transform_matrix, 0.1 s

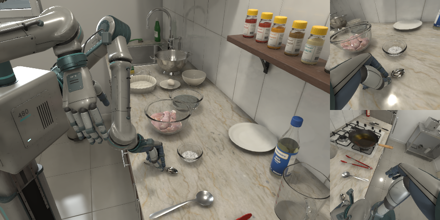R 415 -45 1228, 14 36 -92, 42 -87 -27, 93, tips 15 -10 122, 21 103 119, 4 105 123, -13 105 119, -28 101 98. L 498 132 927, 41 -12 -90, -8 -99 9, 0, tips 16 -39 124, 16 -58 121, 6 -37 87, -9 -31 78, -18 -32 71. Camera 713 -445 1545, -28 80 -52, 94 33 0
right matrix: 0.895 0.421 0.145 0.415 0.349 -0.866 0.359 -0.045 0.276 -0.271 -0.922 1.228; gripper: 0.093; thumb: 0.015 -0.010 0.122; index: 0.021 0.103 0.119; middle: 0.004 0.105 0.123; ring: -0.013 0.105 0.119; little: -0.028 0.101 0.098
left matrix: 0.906 -0.082 0.415 0.498 -0.036 -0.993 -0.116 0.132 0.421 0.090 -0.902 0.927; gripper: 0.000; thumb: 0.016 -0.039 0.124; index: 0.016 -0.058 0.121; middle: 0.006 -0.037 0.087; ring: -0.009 -0.031 0.078; little: -0.018 -0.032 0.071

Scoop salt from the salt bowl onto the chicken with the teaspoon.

right matrix: 0.895 0.421 0.145 0.414 0.349 -0.866 0.359 -0.045 0.276 -0.271 -0.922 1.228
left thumb: 0.016 -0.050 0.120; index: 0.017 -0.055 0.121; middle: 0.006 -0.036 0.085; ring: -0.009 -0.031 0.076; little: -0.017 -0.032 0.069
